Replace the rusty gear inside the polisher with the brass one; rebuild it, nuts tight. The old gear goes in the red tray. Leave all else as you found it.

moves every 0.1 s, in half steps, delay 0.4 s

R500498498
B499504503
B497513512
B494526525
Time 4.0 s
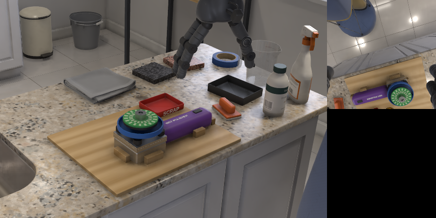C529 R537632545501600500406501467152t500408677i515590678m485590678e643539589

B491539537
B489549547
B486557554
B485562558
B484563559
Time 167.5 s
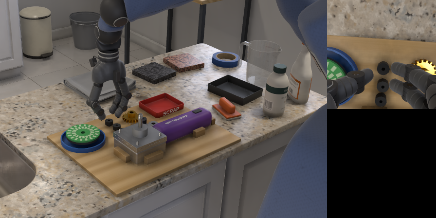C529 R468707621500600500576500565027t500475676i515525678m485524677e574583617

R514478488500580500500m500496500
R518474486500600500500t500505500i500495500m500496500
R518474486500604500500t500504500i500495500m500497500
R516474484498604500500t500502500i500499500m500499500
R516476484498600498500t500505498i500496499m500496499e511520520
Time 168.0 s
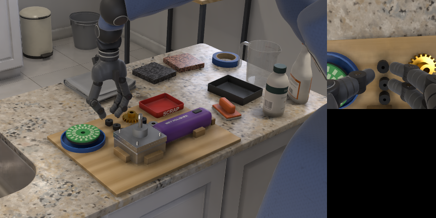C529 R468706620500600500583500556022t500478676i515522678m485522678e575585618

R516476484498600498500t500501500i500499500m500500501e508514513
R516476484500600498500t500504499i500496499m500498500
R518478484500600498500t500498501i500501500m500501501
R519478482500600498500t500502499i500497499m500497499
R519480482498598498500t500498501i500501501m500499500e510518515
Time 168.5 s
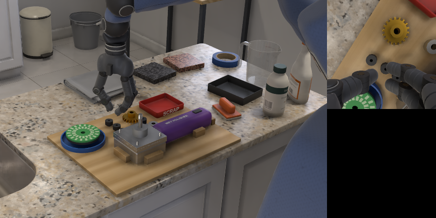C529 R473699617500600500592500460010t500484676i515517678m485516677e581590626

R516480484500596500500e512514514
R516480484500592500500i500501501e511500506
R518482484500588498500e510488497
R519482482498588498500e513474492
R519484482498588500500e514486498
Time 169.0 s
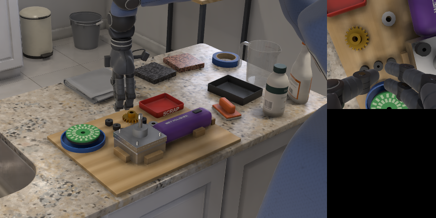C529 R478694614500600500526500403008t500484676i515515678m485515678e585594630

R519486482500588500500e514496504
R520488485500588500500e514488498
R519488482498588500500e514488498
R521490481498588500500e513504508
R521492481498588498500e514494502
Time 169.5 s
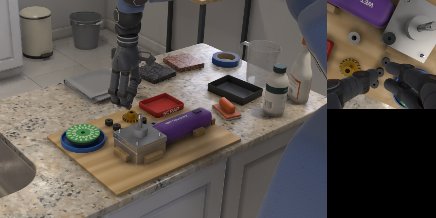C529 R483690610500600500448500414009t500483677i515516678m485515678e589590630

R521494483500588498500e514488498
R521494481500592500500e515500506
R523494479500594500500e516516516
R525496481498594500500e515502506
R523498481498590498500e514490498
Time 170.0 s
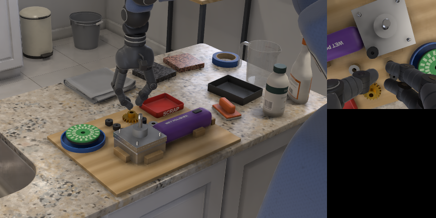C529 R488689606500600500405500469009t500483677i515516678m485515678e594588630

R518496484500574500500e512494502
R510496487500542500500e505504505
hold
hold
R498498498500500500500
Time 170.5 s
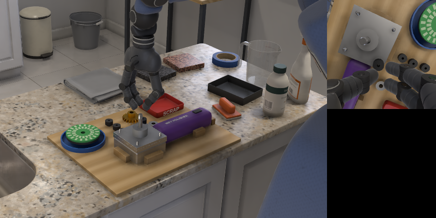C529 R494688602500600500417500556009t500483677i515516678m485515678e598586630

hold
hold
R502516498490514501500e509502505
R504532499482526500500e520520519
R504536503480530499500e517556539
R500532502484524500500e509594554
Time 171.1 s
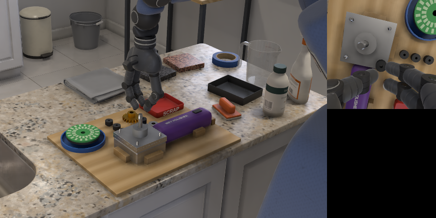C529 R495688601500600500424500565009t500483677i515516678m485515678e599586631

R498526500490514501500e500590546
R501524494496500499500e496560528
R501512492501464504500e499512506
R501508494503426510500e501486494
R500506498502404514500t500498501e503480492
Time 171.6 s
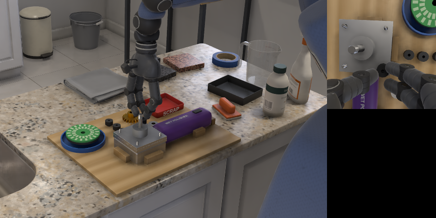C529 R495695601499599488437509577009t500483677i515516678m485515678e602596637

R502506500502400514500
R502506500502398514500i500498499e503484492
R500506500502398514500t500497502
R500506500502398514500i500497499e502478488
R500504498502400514500
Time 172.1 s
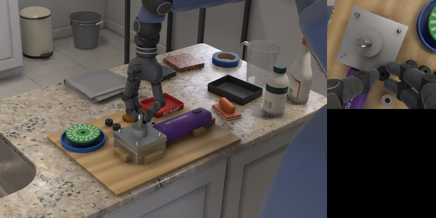C529 R495698601499599486416507554009t500485676i515517679m485515678e602599639

R500500498502398514500i500496499m500500501
R500500498502398514500t500502500i500495499e500476488
R498498498502398516500t500502499
R498498498502402514500t500502499i500494498e498474484
R498500498502406514500t500503499
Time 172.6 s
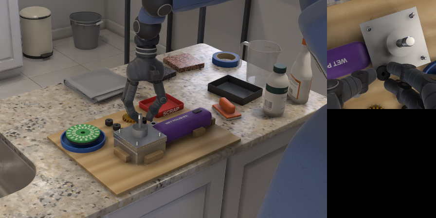C529 R495698602499599486406494467013t500481678i515518679m485515678e602593636

R498498498502410512500t500503499i500494498m500500499e497492494
R500498498502408514500i500494498
R498500498502404514500t500504499i500494498
R498498498504400515500t500504498i500493498e495472481
R496498497504398515500t500504498
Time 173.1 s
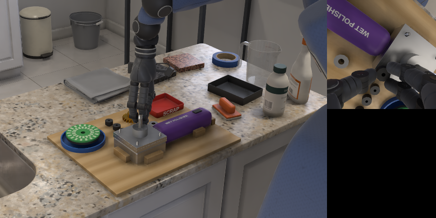C529 R495698602499599485476486404013t500481677i515517678m485516679e602587632

R499498496502396516500t500504498m500498499e495468477
R498498498502394516500i500493498
R499498496502396516500t500505498i500493498
R499496496502396516500e495472475
R499498496502396516500i500493498
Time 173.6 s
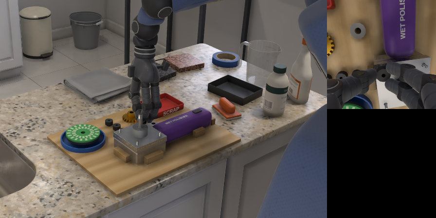C529 R494698602499599486560489420012t500482677i515517678m485517678e601582629

R499496496502394516500t500506498m500497499
R499498494502396516500e494470473
R501498494502396516500m500497500
R501498496502396516500t500506498
R501498496502396516500t500507498m500497500
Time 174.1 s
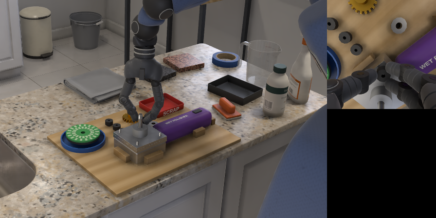C529 R494698601499599486600501502012t500482677i515516678m485517678e601573622

R501498496502396516500e490470468
R501498496502396516500
R501498496502396516500t500508497
R503498496502396516500
R503498496502394516500
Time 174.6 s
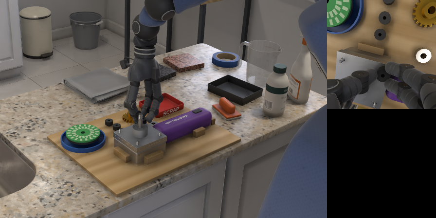C529 R494698601499599486556512582011t500481677i515515678m485516678e599565614

R502498498502400514500t500509497e485474462
R500486498501434510500
R500476500501478504500i500495498
R500478502501532496500t500508497i500495498e517522535
R500488498500576488500t500499500i500502500m500499499e516542557
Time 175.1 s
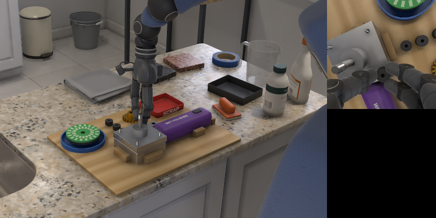C529 R495698601499599486475513596011t500482677i515515678m485515678e597557605

R498498498498600486500t500494502i500504502m500501500e511544554
R496498497498606486500i500505501
R497496495498604486500i500503501
R497498495498604484500
R496498497498604484500t500499500m500501500e498534532
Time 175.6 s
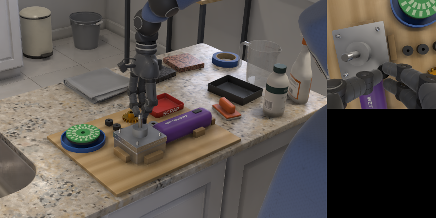C529 R495695601499599486462512592000t500490674i515511676m485514678e599557606

R498500500498604484500t500499500
R498498500500604484500
R498498500500604486500e500534530
R498498498500604486500
R500498498498604486500
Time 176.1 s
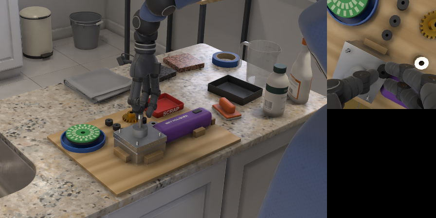C529 R494695601499599486553513584008t500484676i515515678m485515678e601566616

R500498500498604484500e500536526
R500498500498604484500
R500498498498604484500e499532522
R502498500498604484500
R502498500500604486500
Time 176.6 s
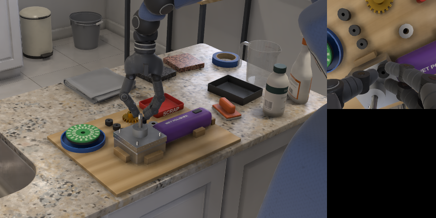C529 R494695602499599486600502505009t500483676i515515678m485515678e602575624

R502500498500604486500e501532522
R503498496498602486500
R503498496498600484500
R502498498498598484500e498528516
R502498498498600486500
